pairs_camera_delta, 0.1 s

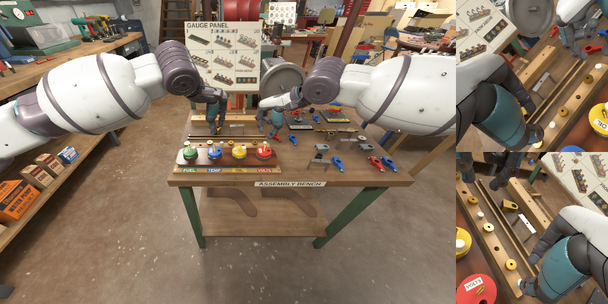R 141 -77 615, -3 70 72, -56 -60 57, 11, tips 22 36 153, 24 80 155, 9 54 93. L -38 -94 589, 2 70 71, -42 65 -63, 10, tips 21 -36 154, 23 -80 155, 9 -54 92. Base. Head 0 43. Camera 449, 0 -73 -68

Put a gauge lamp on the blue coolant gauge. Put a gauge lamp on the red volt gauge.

R: position x=+7 y=+11 z=+19 rotation rx=+0.5 ry=-0.3 rz=-0.3 grip=+1 thumb thumb_x=+0 thumb_y=+0 thumb_z=+0 index index_x=+0 index_y=+0 index_z=+0 middle middle_x=+0 middle_y=+0 middle_z=+0 | L: position x=+11 y=+13 z=+28 rotation rx=+0.7 ry=+0.0 rz=-0.2 grip=+1 thumb thumb_x=+0 thumb_y=+0 thumb_z=+0 index index_x=+0 index_y=+0 index_z=+0 middle middle_x=+0 middle_y=+0 middle_z=+0 | base forward=+0 left=+0 turn_left=+0.0
